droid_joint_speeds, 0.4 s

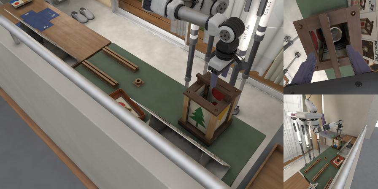R joints 25 110 -78 108 -67 95 2, 615 245 323, -1 0 -100, 99 -11 -1, 60. Torso joints 673. Base. Camera 1307 488 1060, -47 -44 -76, -64 76 -5

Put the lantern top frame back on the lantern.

[-0.24, 0.13, 0.08, -0.33, 0.11, 0.16, -0.02, 0.07, -0.002, 0.000, 0.000, 0.000]
